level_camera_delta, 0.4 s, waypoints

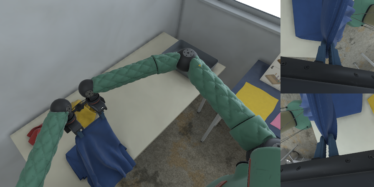R -213 909 511, 17 97 -16, -72 24 66, 8. L -313 909 403, 17 97 -16, 71 -24 -66, 9. Base. Camera 1219, 0 81 59, 100 1 0

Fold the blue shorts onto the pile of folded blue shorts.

R461507536497500497499 L460507536497500497496 B500500500
